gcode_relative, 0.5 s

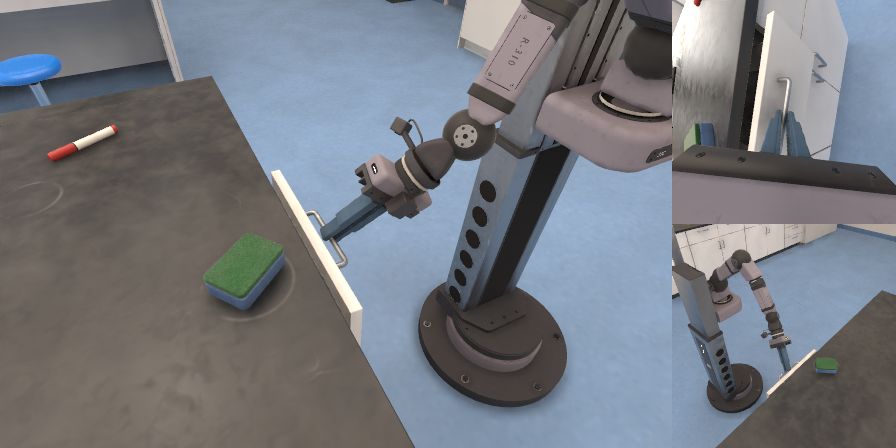R 3 -580 109, -30 -65 -70, -1 74 -68, 10. Camera 449 -766 583, -67 29 -68, 41 91 -2

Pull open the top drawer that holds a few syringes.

G91 G1 X-0.7 Y108.7 Z-0.5 A14.2 B0.1 C0.0 S0.0
